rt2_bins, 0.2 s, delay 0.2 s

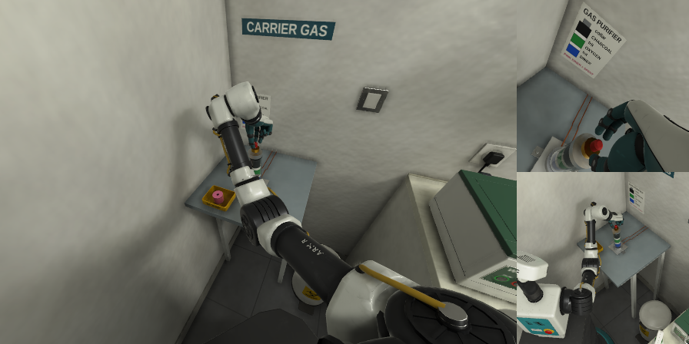R 624 -282 233, 0 0 -100, 65 -76 0, 27, tips 15 26 125, 24 68 125, 6 68 126, -10 40 66, -21 39 59. Base. Head -25 40. Camera 84 -38 618, 67 -32 -67, -42 -91 1

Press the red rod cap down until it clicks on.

0 128 129 128 128 128 128 183 128 128 128 128 128 128 128 128 128 128 128 128 128 128 128 128 128 128 128 128
